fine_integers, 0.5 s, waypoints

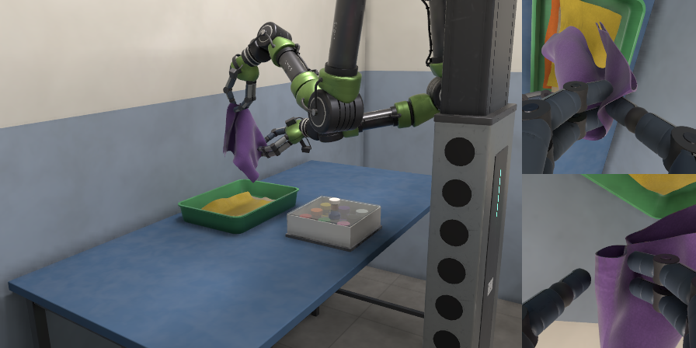R 531 -52 223, 82 38 -44, -54 76 -36, 29, tips 0 -23 145, 12 23 146, -12 23 146. L 550 52 362, 31 0 -95, 94 14 31, 0, tips 0 6 143, 12 -6 145, -12 -6 145. Base. Camera -417 1225 555, 58 -77 -26, -80 -59 -3
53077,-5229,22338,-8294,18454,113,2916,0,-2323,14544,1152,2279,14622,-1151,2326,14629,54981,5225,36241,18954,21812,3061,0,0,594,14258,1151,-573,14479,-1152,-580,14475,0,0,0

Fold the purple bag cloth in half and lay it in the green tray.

53082,-5228,22332,-8293,18453,113,1297,0,-1448,14509,1152,1485,14622,-1152,1456,14681,54964,5216,36255,18951,21812,3060,0,0,-1082,13289,1151,877,13791,-1152,841,13800,-6,-10,-1
